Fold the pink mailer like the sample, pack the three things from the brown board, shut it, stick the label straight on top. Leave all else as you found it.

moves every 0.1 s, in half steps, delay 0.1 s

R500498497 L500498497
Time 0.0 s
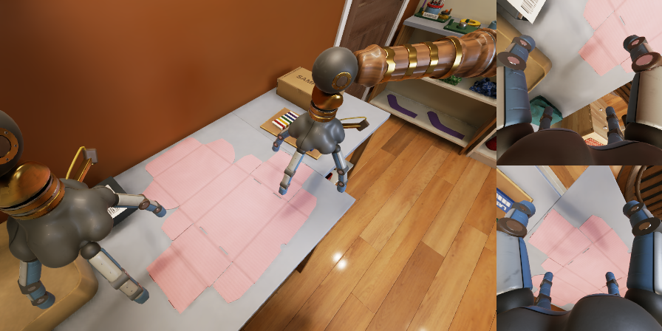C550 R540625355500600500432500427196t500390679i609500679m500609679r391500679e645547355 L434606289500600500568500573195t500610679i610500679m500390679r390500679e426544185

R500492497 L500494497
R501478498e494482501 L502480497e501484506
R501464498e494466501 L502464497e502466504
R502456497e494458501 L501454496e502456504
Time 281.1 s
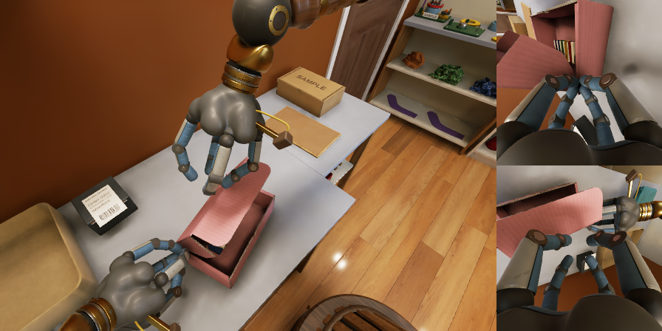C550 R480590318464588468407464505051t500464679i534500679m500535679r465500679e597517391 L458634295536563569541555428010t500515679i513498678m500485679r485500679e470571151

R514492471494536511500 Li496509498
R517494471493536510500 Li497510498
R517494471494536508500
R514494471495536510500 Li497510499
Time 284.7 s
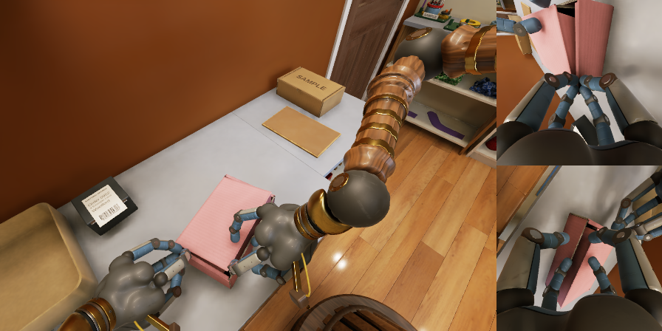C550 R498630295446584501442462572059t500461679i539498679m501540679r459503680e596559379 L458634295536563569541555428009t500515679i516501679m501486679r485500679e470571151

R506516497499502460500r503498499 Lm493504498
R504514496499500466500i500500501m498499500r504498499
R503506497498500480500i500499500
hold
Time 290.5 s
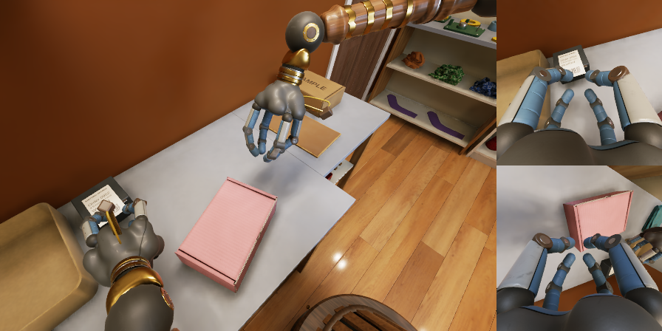C550 R510610355472586457407465490030t500475679i525500679m500525678r475500679e632532396 L424622311445545570548449571040t500529679i530500679m500470679r471500679e530620187

R504496516499492501500 L496510504503480486500e507502537
R504496516499492501500 L491508505503478486500
R502496517500492503500 L488508508502478485500
R502496511500494503500 L491504505503484489500
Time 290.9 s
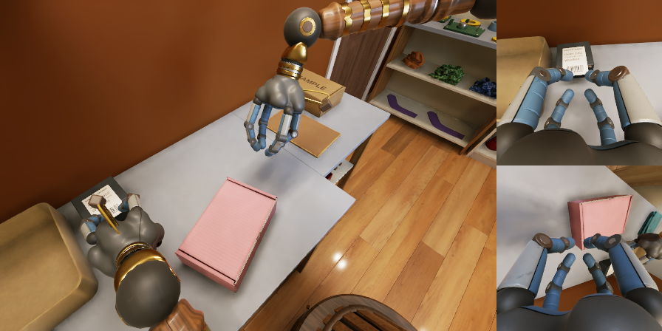C550 R511610359474585455408463485030t500475679i525500679m500525678r475500679e633533395 L422624313440551561529442576040t500529679i530500679m500470679r471500679e532621197

hold
hold
R501498499500500500500
L500498497
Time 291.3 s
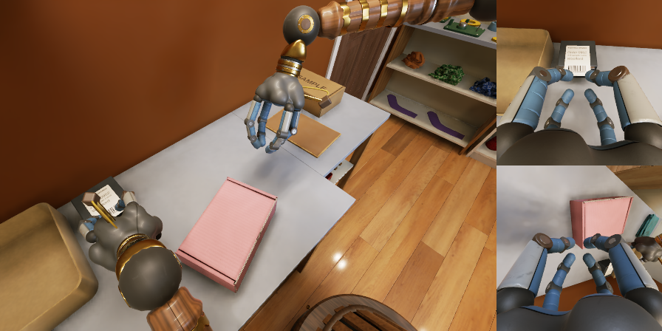C550 R511609361474585454409462482030t500475679i525500679m500525678r475500679e633534395 L421625313438553558520440577040t500529679i530500679m500470679r471500679e528620196

hold
L488508508496500496500
L474520522492500491500
L461526528489500488500
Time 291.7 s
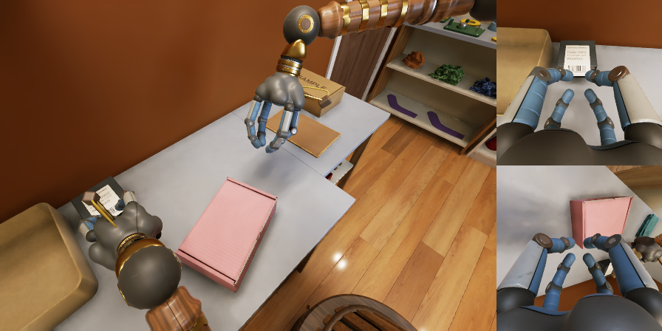C550 R511609361474585454409462482030t500475679i525500679m500525678r475500679e633534395 L420625314439555557520441578040t500529679i530500679m500470679r471500679e524619195

L459528529489502488500
L466528525492502491500e430472521
L478528517e469486523
L485522514499500499500e484492518
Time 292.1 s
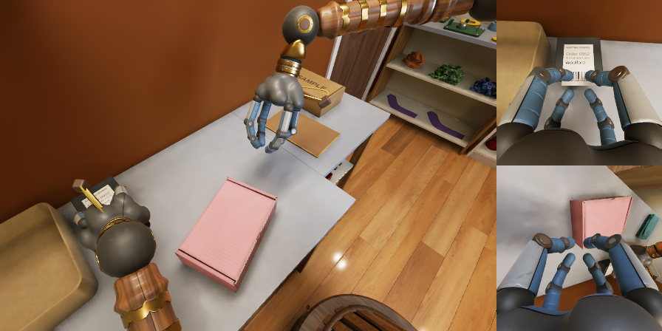C550 R511610361474585454409462482030t500475679i525500679m500525678r475500679e633534395 L411632321443564553516446582040t500529679i530500679m500470679r471500679e504612197

L485510511e477488513
L488502511
L494500505
hold
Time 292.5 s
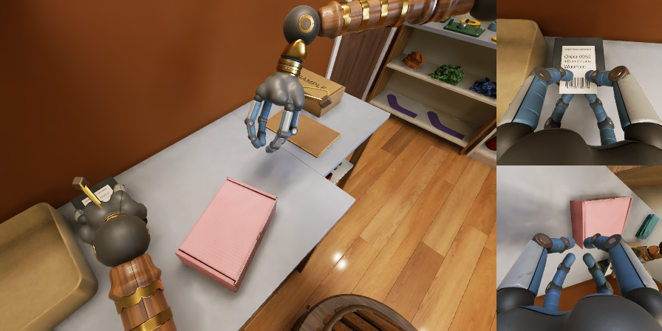C550 R511609361474585454409462482030t500475679i525500679m500525678r475500679e633534395 L408636324444564552515446583040t500529679i530500679m500470679r471500679e501610200

hold
hold
hold
L500500497
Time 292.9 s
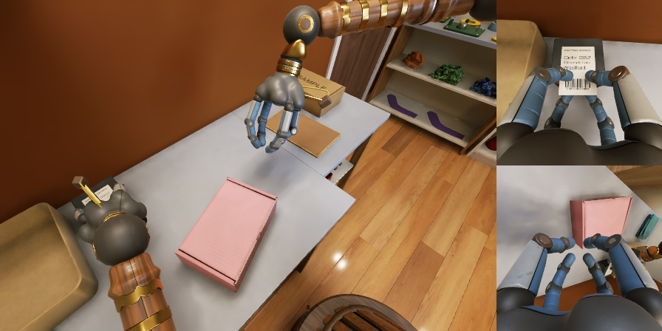C550 R511609361474585454409462482030t500475679i525500679m500525678r475500679e633534395 L408636325444564552515446583040t500529679i530500679m500470679r471500679e501610200

L499500496
hold
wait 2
Lt500495500i495500500m500505500r505500500
L500498497
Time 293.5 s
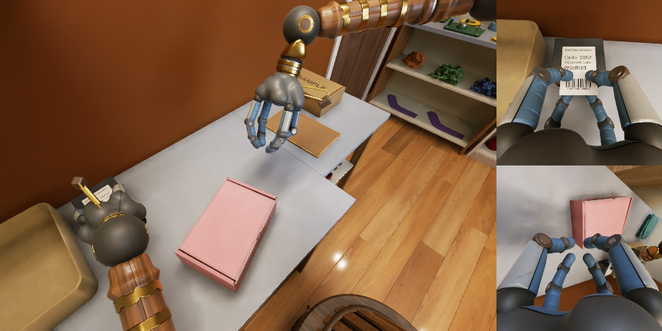C550 R511609361474585454409462482030t500475679i525500679m500525678r475500679e633534395 L408636324444564552515446583040t500529679i530500679m500470679r471500679e501610200

Lt500494500i495500500r506500500
Lt500494500i495500500m500505500r506500500
Lt500494500i495500500m500505500r506500500
Lt500494500i495500500m500505500r506500500
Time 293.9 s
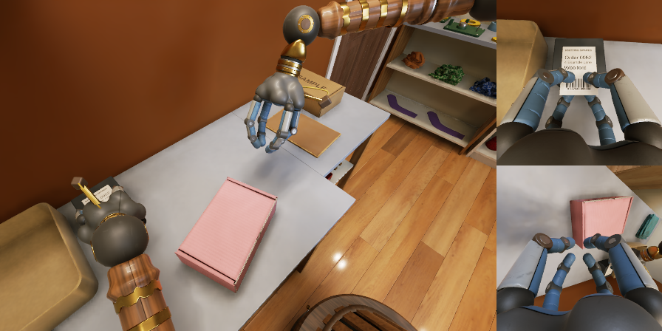C550 R511609361474585454409462482030t500475679i525500679m500525678r475500679e633534395 L407636324444564552515446583028t500523679i524500679m500475679r476500679e501610200

Lt500494500i494500500m500505500r506500500
Lt500496500i499500500m500505500r506500500
Lt500500499m500505500r507500499
Lm500506500r507500499
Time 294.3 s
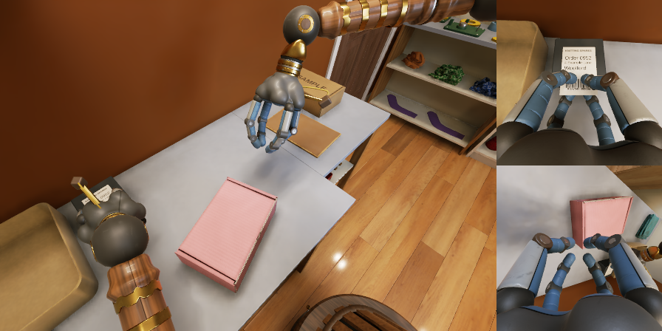C550 R511609361474585454409462482030t500475679i525500679m500525678r475500679e633534395 L407635324444564552515446583017t500517680i520500680m500481679r482500680e501610200

Lm500506500r502500499
Lm500506500
Lm500506500
Lm500507500
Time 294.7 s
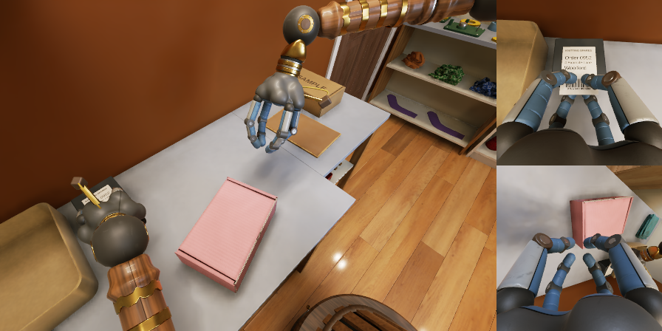C550 R511609361474585454409462482030t500475679i525500679m500525678r475500679e633534395 L407636324444564552515446583012t500519679i521501679m500487680r487500679e501610200

Lt500498499i496499498m500505497r504500498
Lt500494497i491499496m500509494r509500496
hold
Li491499496
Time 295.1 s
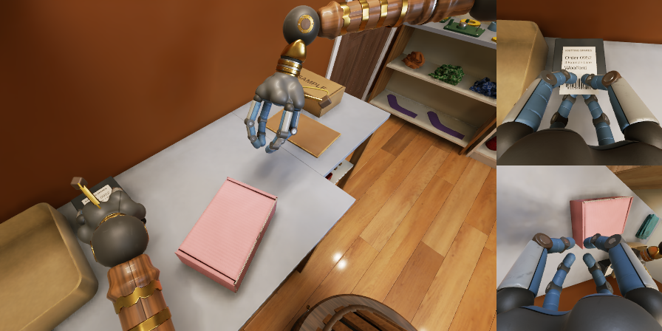C550 R511609361474585454409462482030t500475679i525500679m500525678r475500679e633534395 L407635324444564552515446583009t500518679i520501679m500490680r488501678e501610200

hold
Lt500494497i492498496m500509495r508499496
Lt500493497i491498495m500510494r509499495
L503494497t500492496i490498495m499511493r510499494
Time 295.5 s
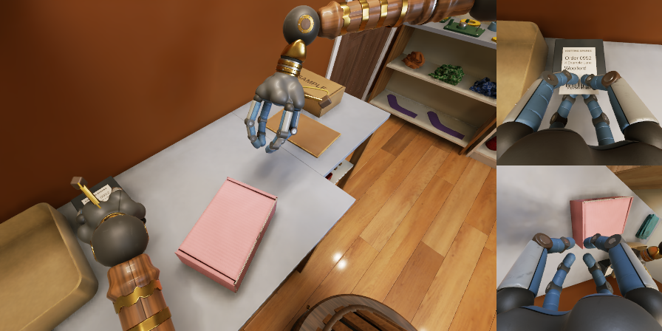C550 R511609361474585454409462482030t500475679i525500679m500525678r475500679e633534395 L407635324444564552515446583008t500518678i518502678m501490679r489501678e501610200

L501482499i489498494m499512492r511499493
L500472500t500492496i490497495m499514492r511499493
L496462501504500502500t500493496i492498496m499515491r513500492
L494454503507500505500i492499495m501517489r516501490
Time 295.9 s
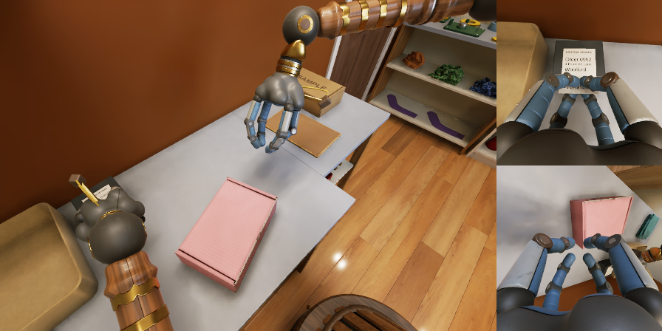C550 R511610361474585454409462482030t500475679i525500679m500525678r475500679e633534395 L407633325444565552515446583004t500512676i511501675m499489680r488499679e499609200

L496454504507500507500t500494496i491499494m501519488r518501489e501500510
L496452504507502507500i490500494m501520487r519501488e505502514
L494460505505500506500t500494496e497498511
L490466509505500506500t500496498i493499496m500516490r514499492e486492508
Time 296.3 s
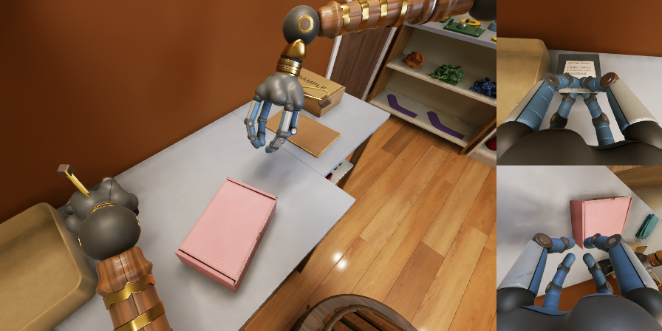C550 R511609361474585454409462482030t500475679i525500679m500525678r475500679e633534395 L405624326442560555517443581002t500511675i511501675m500490679r489501678e500610202

L488468511504500504500e479488506
L487466509504500504500
L488460508504500504500
L491456505504500504500
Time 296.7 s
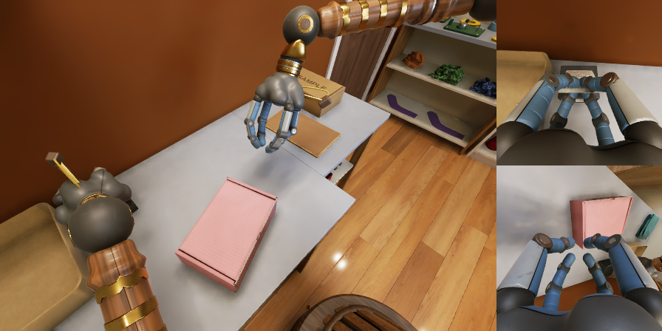C550 R511609361474585454409462482030t500475679i525500679m500525678r475500679e633534395 L403617329440556557519441579002t500512676i511501675m500490679r489501678e497608203

L496454504505500506500
L503452497507500507500e493496498
L512448486509500510500e506504489
L516456482508500509500
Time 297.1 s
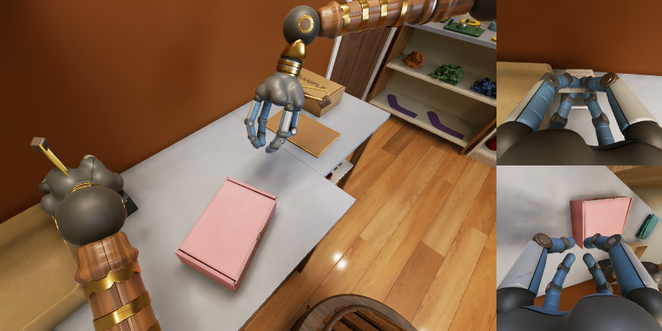C550 R511609361474585454409462482030t500475679i525500679m500525678r475500679e633534395 L402607330438552559522439576002t500512676i511501675m500490679r489501678e495606203

L512476489t500494497i492498496r515499491
L502492496501500501500t500495497i493498496r514499491
hold
hold
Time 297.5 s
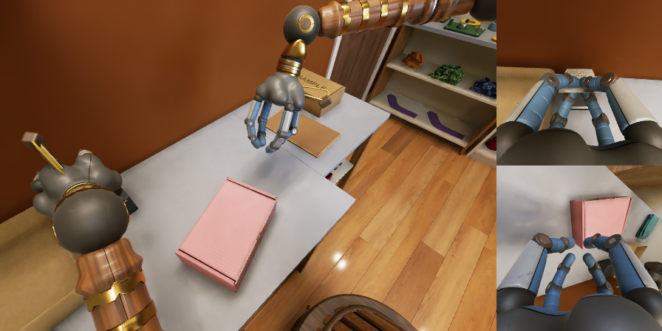C550 R511609361474585454409462482030t500475679i525500679m500525678r475500679e633534395 L404601328436547560524438574002t500512676i511501675m500490679r489501678e497608202

hold
hold
B496494501
B490483503
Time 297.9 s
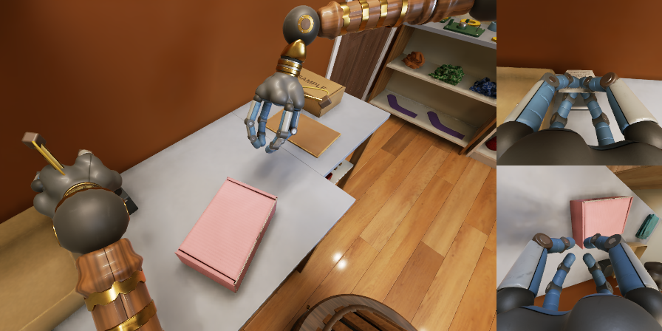C550 R511609361474585454409462482030t500475679i525500679m500525678r475500679e633534395 L403601328436547561524438574002t500512676i511501675m500490679r489501678e497608202

B482470506
B476460508
B472453509
L507496502 B470450509
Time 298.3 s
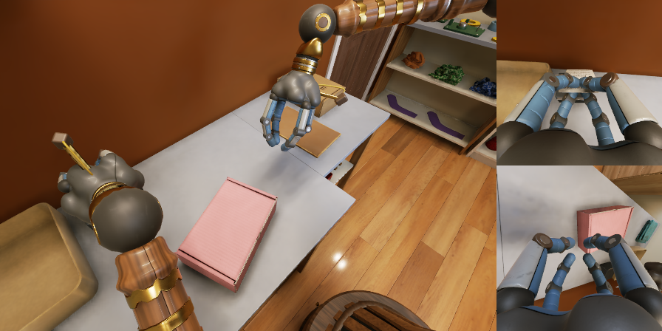C550 R525609364475585453409462480030t500475679i525500679m500525678r475500679e644534399 L417601328435547559523437575002t500512676i511501675m500490679r489501678e511608203

B471453509
B476459509
B481468507
B488479504
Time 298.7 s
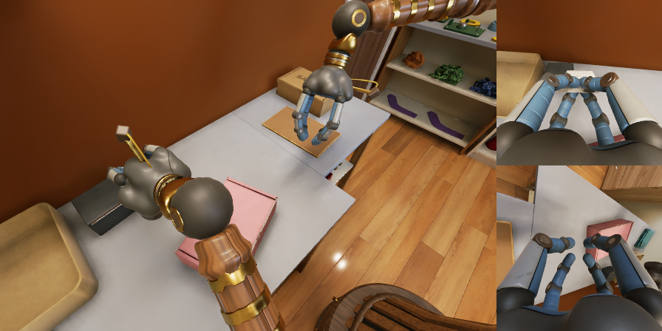C550 R544609368476584452410462478030t500475679i525500679m500525678r475500679e662534407 L438600330433547557521438575002t500512676i511501675m500490679r489501678e535608208

hold
hold
hold
hold
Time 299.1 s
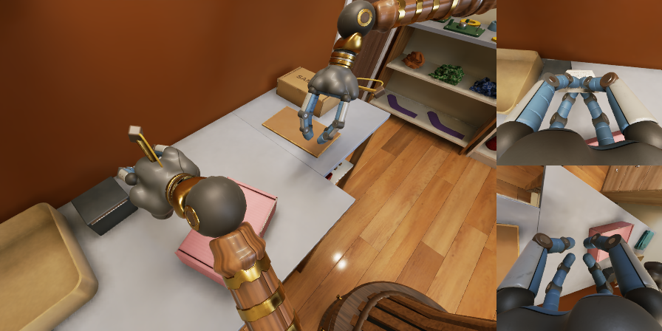C550 R546610369476585452410462478030t500475679i525500679m500525678r475500679e666534409 L440601330433547557520438575002t500512676i511501675m500490679r489501678e540608209

hold
hold
hold
hold
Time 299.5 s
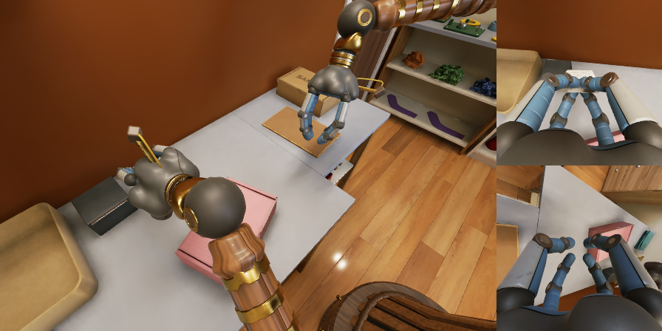C550 R547609369476585452410462478030t500475679i525500679m500525678r475500679e667534409 L441601330433547557521438575002t500512676i511501675m500490679r489501678e540608209

hold
hold
R469500482 L534500488500496500500
R438500469 L567502478500492500500
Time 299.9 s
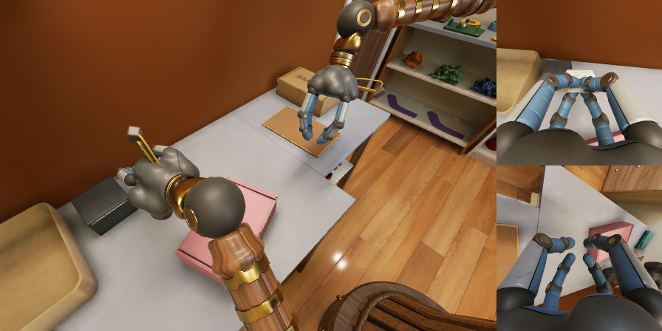C550 R546609369476585452410462478030t500475679i525500679m500525678r475500679e667534409 L441601330432547557520438576002t500512676i511501675m500490679r489501678e540608209

R426500460e414502488 L579504476500490500500t500495497i492497495m499517490r515499491e575534506
R425500463e418498485 L576504476500490500500t500493496i490497494m499519488r517499489e573530507
R425502463e419502481 L576504476500490500500t500492495i488497493m500521486r519499488e581530510
R428502463e421506477 L579504476500490500500t500491495i487497492m500522485r520499487e588528515
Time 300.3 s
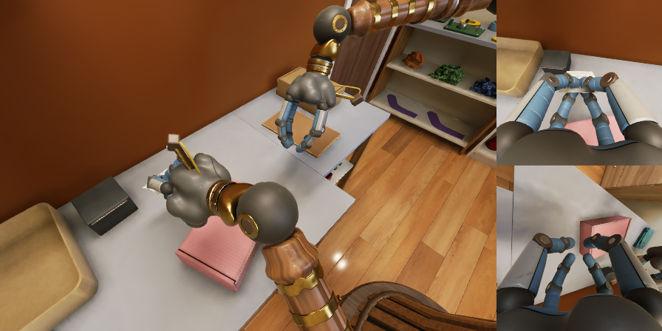C550 R529610361477585452410463478030t500475679i525500679m500525678r475500679e651534407 L457602325429547552515437577001t500511676i511501675m500490679r489501678e557615210

R428502463501502502500e423502476 L579506476500490500500
R429502465 L576508476500490500500
R431500467 L575512477500490500500
R433500467 L571518480500490500500
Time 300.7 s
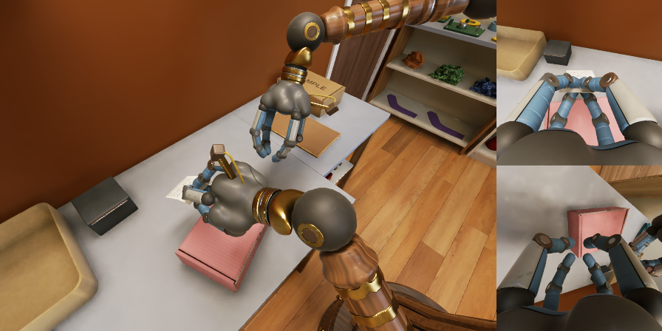C550 R513611354477585452410463478030t500475679i525500679m500525678r475500679e634535402 L474603320425547548510437577001t500511675i511500675m500490679r490500678e579621214

R438500469e433504467 L569526479500490500500
R440502469e436496467 L566532479500490500500
R442502470 L563534479498492501500
R446500472 L557534481498492501500
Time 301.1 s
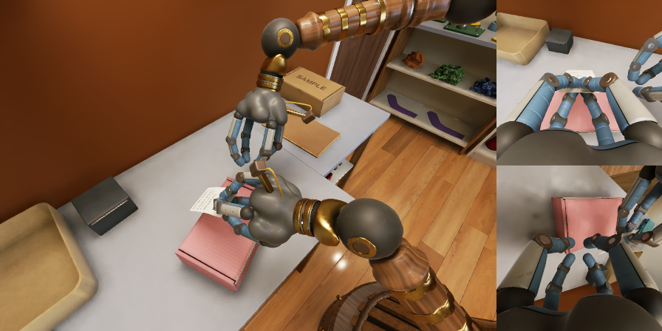C550 R499611347477585452410463478030t500475679i525500679m500525678r475500679e619535395 L488609315422547543505437578001t500511675i511500675m500490679r490500678e608621220

R468500483 L535520489t500494496i490497494m500519488r517500489
R491498492 L512506495t500495497i492497495m500516490r515500491
Lt500496498i493496496r514500492
hold
